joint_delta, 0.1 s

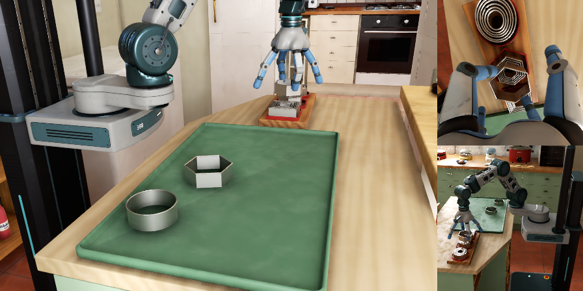R joints 9 -57 29 87 0 65 108, 513 293 100, 0 -1 -100, 50 -87 0, 73, tips 0 -46 157, 97 0 156, 0 46 157, -98 0 156. Torso joints 582. Base. Camera 673 -891 383, -29 88 -38, 95 30 -3

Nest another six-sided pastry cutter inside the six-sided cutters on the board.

R484512515480502500504485t500508498i500500500m500486497r500500500 B500500500
